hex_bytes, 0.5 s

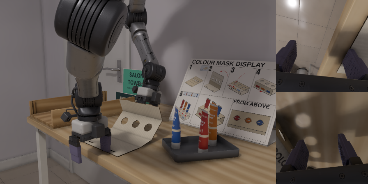R 28 270 1031, -21 96 -21, 66 29 69, 60. L -138 309 743, 1 100 1, 69 -2 72, 94. Base. Camera 322, 0 17 99, 100 0 0

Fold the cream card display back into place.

7FC685899A4580A81D5C380480381F800800800000800800800
